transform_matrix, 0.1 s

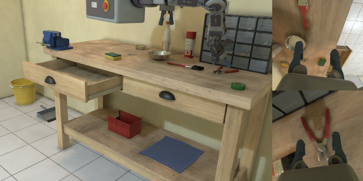R 502 -294 931, 65 8 -76, 11 -99 -1, 72. L 308 -43 1126, 0 -1 -100, -100 -8 0, 72. Base. Camera -672 -1093 1244, 57 75 -34, 81 -59 4
right matrix: 0.751 0.110 0.651 0.502 0.078 -0.994 0.078 -0.294 0.656 -0.007 -0.755 0.931; gripper: 0.072
left matrix: 0.084 -0.996 0.001 0.308 -0.996 -0.084 -0.006 -0.043 0.006 -0.001 -1.000 1.126; gripper: 0.072
base: 0.000 0.000 0.000

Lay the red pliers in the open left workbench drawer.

right matrix: 0.751 0.100 0.652 0.502 0.071 -0.995 0.071 -0.293 0.656 -0.008 -0.754 0.930
left matrix: 0.084 -0.996 0.001 0.308 -0.996 -0.084 -0.007 -0.044 0.007 -0.001 -1.000 1.126
